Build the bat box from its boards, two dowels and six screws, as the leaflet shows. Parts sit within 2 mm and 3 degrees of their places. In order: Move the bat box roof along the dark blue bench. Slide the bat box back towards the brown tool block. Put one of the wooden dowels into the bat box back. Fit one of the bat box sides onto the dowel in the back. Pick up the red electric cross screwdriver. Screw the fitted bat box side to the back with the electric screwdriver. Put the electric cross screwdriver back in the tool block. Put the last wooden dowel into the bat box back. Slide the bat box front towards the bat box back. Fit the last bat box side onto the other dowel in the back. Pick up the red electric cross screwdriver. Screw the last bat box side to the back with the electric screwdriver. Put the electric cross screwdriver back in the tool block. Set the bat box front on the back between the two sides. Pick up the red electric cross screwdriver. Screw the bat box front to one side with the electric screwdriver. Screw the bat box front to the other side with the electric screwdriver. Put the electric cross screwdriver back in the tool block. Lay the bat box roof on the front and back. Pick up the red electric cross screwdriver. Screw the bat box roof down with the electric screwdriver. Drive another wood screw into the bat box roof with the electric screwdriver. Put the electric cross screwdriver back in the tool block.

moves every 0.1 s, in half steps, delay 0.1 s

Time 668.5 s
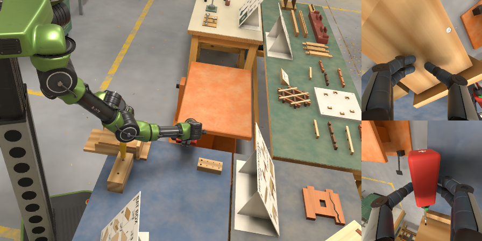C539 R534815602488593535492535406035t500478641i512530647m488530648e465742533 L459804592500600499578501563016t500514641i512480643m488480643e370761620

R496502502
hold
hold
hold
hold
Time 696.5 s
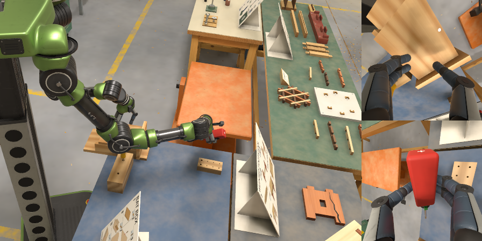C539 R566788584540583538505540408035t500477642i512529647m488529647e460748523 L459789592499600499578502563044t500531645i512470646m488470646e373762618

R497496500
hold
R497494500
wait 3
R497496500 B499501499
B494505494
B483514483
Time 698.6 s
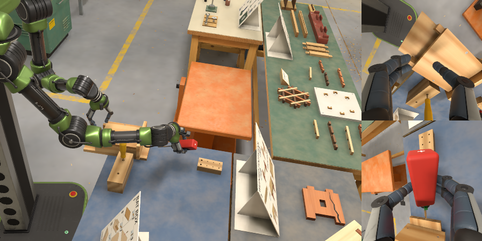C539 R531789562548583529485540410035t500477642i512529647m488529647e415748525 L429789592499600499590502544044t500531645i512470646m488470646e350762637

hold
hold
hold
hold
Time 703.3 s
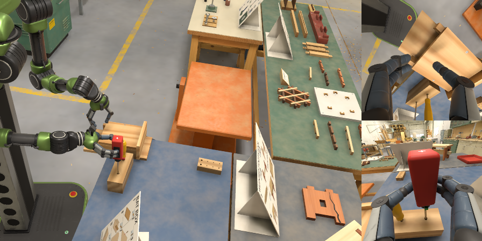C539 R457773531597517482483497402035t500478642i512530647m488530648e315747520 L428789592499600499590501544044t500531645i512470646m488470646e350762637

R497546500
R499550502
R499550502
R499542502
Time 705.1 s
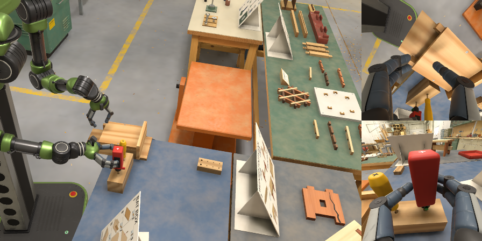C539 R457786531597517482483497402044t500473642i512535647m488535647e318749520 L428789592499600499590501544044t500531645i512470646m488470646e350762637

Rt500491503i500503500m500503500
Rt500495502
hold
Rm500500499
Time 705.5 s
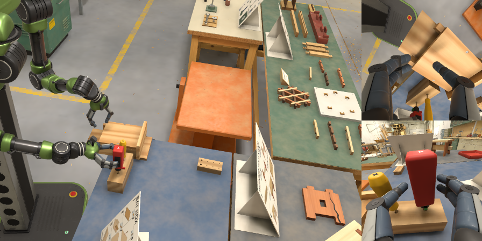C539 R457786531597517482483497402060t500461646i512538647m488538647e318749520 L428789592499600499590501544044t500531645i512470646m488470646e350762637

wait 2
R499498502
R496498502
R490496502
R475496505
R459492508
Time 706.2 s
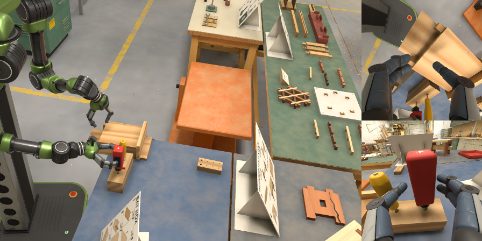C539 R456786531597517482483497402060t500461646i512538647m488538646e317748519 L428789592499600499590501544044t500531645i512470646m488470646e350762637

R447490510
R443490512
R451490508
R464494506
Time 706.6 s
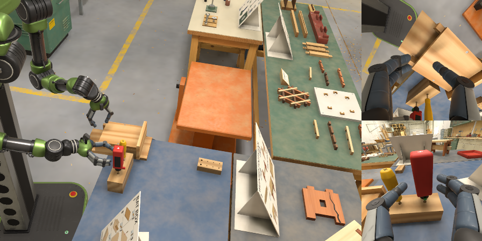C539 R447785533597517483483497402060t500461646i512538647m488538646e311744515 L428789592499600499590501544044t500531645i512470646m488470646e350762637

R479496503
hold
hold
hold
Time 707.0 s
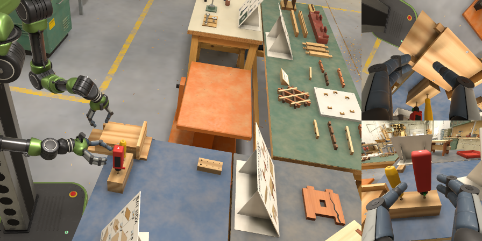C539 R445784533597517482483497402060t500461646i512538647m488538646e309742512 L428789592499600499590501544044t500531645i512470646m488470646e350762637

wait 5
R500500500
hold
hold
R500490500 L500480500
R500476500 L500458500
R500450500 L500424500
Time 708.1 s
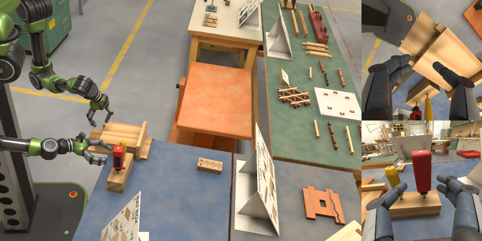C539 R445783533597517482483497402060t500461646i512538647m488538646e309742513 L428787592499600499590501544044t500531645i512470646m488470646e351762636

R499426502 L499404502
R499406502 L499404502
R500396500 L499420502
R500394500 L499450502
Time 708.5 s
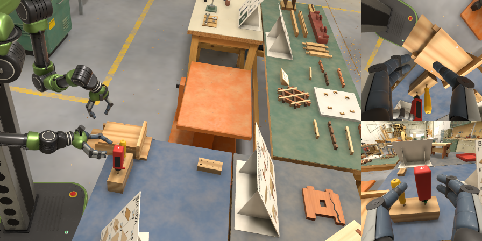C539 R445770533597517483483497402060t500461646i512538647m488538646e305739512 L428773593499600499590501544044t500531645i512470646m488470646e356762632

R500400500 L499474502
R499420502
R500444500
R500468500
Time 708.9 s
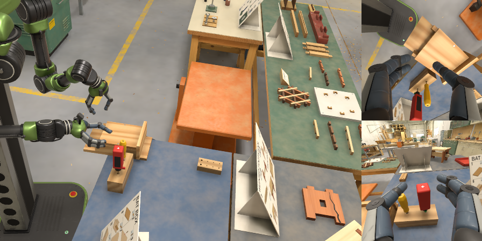C539 R445756533597517482483497402060t500461646i512538647m488538646e303738512 L428769593499600499590501544044t500531645i512470646m488470646e358762630

hold
hold
hold
hold
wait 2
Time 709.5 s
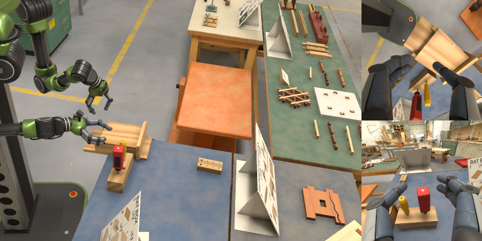C539 R445754533597517482483497402060t500461646i512538647m488538646e303737512 L428769593499600499590501544044t500531645i512470646m488470646e358762630

hold
hold
L502500501
hold
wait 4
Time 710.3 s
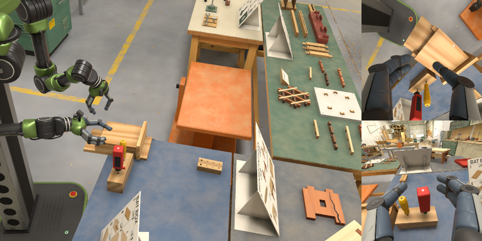C539 R445754533597517482483497402060t500461646i512538647m488538646e303737512 L429769593499600499590501544044t500531645i512470646m488470646e358762630

hold
hold
hold
hold
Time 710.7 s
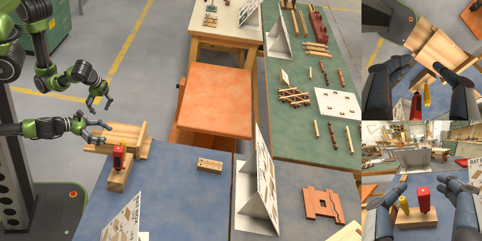C539 R445754533597517482483497402060t500461646i512538647m488538646e303737512 L429769593499600499590501544044t500531645i512470646m488470646e358762630

done
